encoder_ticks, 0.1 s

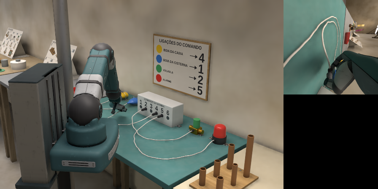R joints -91 62 80 -14 -68, 72 734 45, 55 50 -67, -75 65 -13, 3, tips 18 33 106, 18 58 109, 6 45 63. Torso joints 653. Base. Camera 362 -1033 757, -10 94 -32, 99 10 0
1012,2748,2959,1892,1276,3,18,33,106,18,58,109,6,45,63,653,0,0,2048

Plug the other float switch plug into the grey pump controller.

1046,2765,2889,1998,1224,0,18,39,103,20,48,104,6,45,63,653,0,0,2048
